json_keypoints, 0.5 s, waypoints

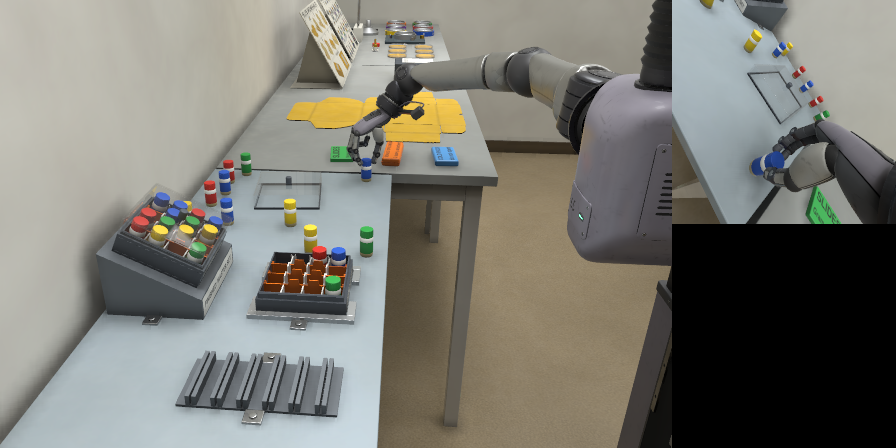R 424 -587 52, 0 0 -100, 97 26 0, 19, tips 12 23 105, 20 55 105, 6 55 106, -8 34 55. Base. Camera 367 752 533, 9 -90 -43, -100 -9 0
{"arm": {"points": [424.1, -586.2, 171.8, 404.9, -591.7, 51.9, 442.5, -581.6, 51.8], "thumb": [12.5, 23.1, 105.2], "index": [20.4, 54.8, 105.3], "middle": [5.5, 54.6, 105.7], "ring": [-8.1, 33.9, 55.4]}, "base": [0.0, 0.0, 0.000]}

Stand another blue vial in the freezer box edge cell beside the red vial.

{"arm": {"points": [424.9, -583.3, 184.6, 414.1, -586.6, 64.6, 434.9, -580.9, 64.5], "thumb": [13.7, 39.1, 100.2], "index": [19.2, 48.8, 103.2], "middle": [4.9, 48.2, 102.4], "ring": [-8.1, 34.0, 50.9]}}
